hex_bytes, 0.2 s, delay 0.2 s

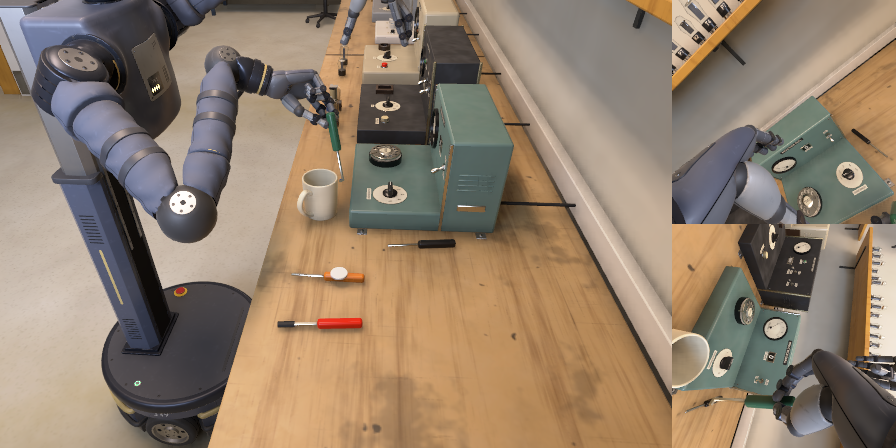R -25 415 893, 69 54 -48, 59 -4 81, 3, tips 13 36 123, 22 48 121, 10 61 126, -10 43 56, -22 42 51. L 73 275 964, 0 100 0, -100 0 8, 96, tips 15 12 123, 21 -106 124, 4 -106 125, -13 -107 122, -28 -104 102. Camera 655, -1 60 80, 100 1 0

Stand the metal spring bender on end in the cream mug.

7FF8007F9800800800FFF80C8027FC80080D804800800800800800800800800800800800800800800800000800800800800800800800800800800800800800800800
